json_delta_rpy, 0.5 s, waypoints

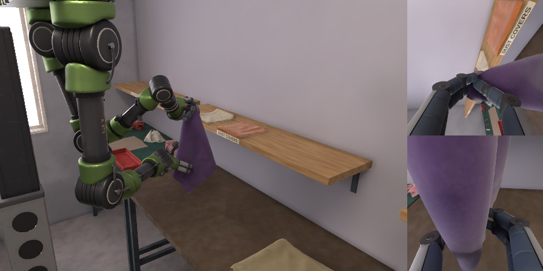R 519 78 1014, 84 20 -50, 23 -97 0, 22, tips 0 -20 146, 12 21 147, -12 17 147. L 548 67 1277, 87 45 -21, -17 -12 -98, 0, tips 0 5 143, 12 -4 145, -12 -8 145. Base. Camera -127 -1029 1607, 53 78 -33, 83 -56 0

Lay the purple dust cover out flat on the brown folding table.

{"right": {"position": {"x": -0.1, "y": 0.0, "z": 0.1}, "grip": 0.02, "thumb": {"thumb_x": 0.0, "thumb_y": 11.4, "thumb_z": 0.0}, "index": {"index_x": 0.0, "index_y": -11.1, "index_z": 0.1}, "middle": {"middle_x": 0.0, "middle_y": -9.3, "middle_z": 0.1}}, "left": {"position": {"x": -0.1, "y": -0.1, "z": 0.1}, "rotation": {"roll": 0.0, "pitch": 0.0, "yaw": -0.1}, "thumb": {"thumb_x": 0.0, "thumb_y": -2.4, "thumb_z": -0.9}, "index": {"index_x": 0.0, "index_y": 1.6, "index_z": -0.6}, "middle": {"middle_x": 0.0, "middle_y": 2.4, "middle_z": -1.0}}}
